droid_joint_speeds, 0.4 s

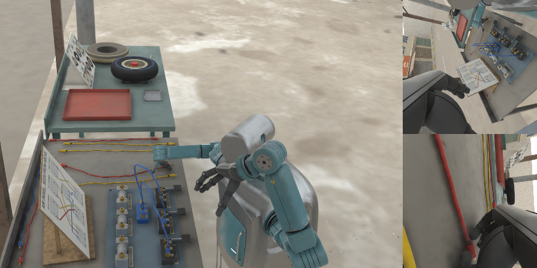R joints -35 50 43 107 12 -103 51, 151 -683 839, -58 -10 -81, 16 -99 0, 13, tips 17 27 105, 17 67 106, 6 44 74. L joints 149 54 -70 83 125 -102 -49, 388 278 1392, 58 5 -81, 0 100 6, 96, tips 15 12 123, 21 -106 124, 4 -106 125. Torso joints 264. Base. Camera 845 1169 2153, -37 -79 -49, -92 39 7

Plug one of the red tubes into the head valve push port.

[0.00, 0.00, 0.00, 0.00, 0.00, 0.00, 0.00, 0.93, -0.003, 0.010, 0.001, -0.001, -0.014, 0.000, 0.000, 0.000, 0.000, 0.00, 0.00, 0.00, 0.00, 0.00, 0.00, 0.00, 0.00, 0.000, 0.000, 0.000, 0.000, 0.000, 0.000, 0.000, 0.000, 0.000, 0.000, 0.000, 0.000, 0.000]
